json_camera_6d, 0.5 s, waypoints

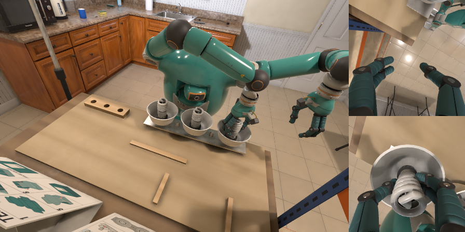R 250 59 701, -9 75 66, -96 10 -25, 34, tips 0 -26 145, 12 25 146, -12 25 146. L 468 41 626, -9 74 66, -8 -67 74, 55, tips 0 36 146, 12 -36 147, -12 -36 146. Base. Camera 1462, 9 -75 -65
{"right": {"position": [0.250, 0.059, 0.701], "rotation": [0.258, 0.654, -0.711, -0.962, 0.105, -0.253], "gripper": 0.034, "thumb": [0.000, -0.026, 0.145], "index": [0.012, 0.025, 0.146], "middle": [-0.012, 0.025, 0.146]}, "left": {"position": [0.468, 0.041, 0.626], "rotation": [-0.993, -0.011, -0.119, -0.081, -0.669, 0.739], "gripper": 0.055, "thumb": [0.000, 0.036, 0.146], "index": [0.012, -0.036, 0.147], "middle": [-0.012, -0.036, 0.146]}, "base": [0.000, 0.000, 0.000]}

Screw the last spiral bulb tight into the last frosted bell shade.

{"right": {"position": [0.250, 0.059, 0.701], "rotation": [0.685, 0.524, -0.506, -0.723, 0.403, -0.561], "gripper": 0.042, "thumb": [0.000, -0.029, 0.145], "index": [0.012, 0.029, 0.146], "middle": [-0.012, 0.029, 0.146]}, "left": {"position": [0.468, 0.041, 0.626], "rotation": [-0.993, -0.010, -0.118, -0.081, -0.670, 0.738], "gripper": 0.055, "thumb": [0.000, 0.037, 0.146], "index": [0.012, -0.035, 0.147], "middle": [-0.012, -0.035, 0.146]}, "base": [0.000, 0.000, 0.000]}
